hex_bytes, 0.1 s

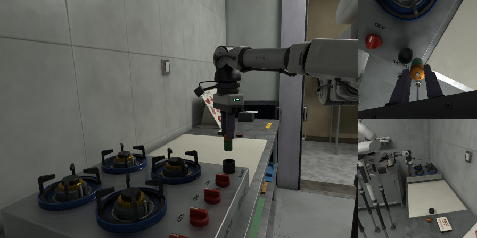R 139 172 673, -1 100 0, -24 0 97, 24. Base. Camera 372, -1 18 98, 100 5 0

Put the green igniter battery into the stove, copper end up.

800800800800800800FFF800800800
